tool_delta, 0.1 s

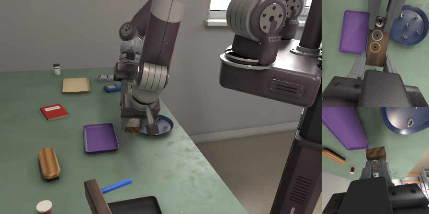R -78 358 746, 2 85 -53, 96 13 25, 18. L -59 387 674, -22 85 48, 96 12 24, 43. Camera 484, 3 44 90, 100 -6 0

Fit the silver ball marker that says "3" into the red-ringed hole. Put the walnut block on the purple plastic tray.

R501501501500500500510 L500500499500501500487
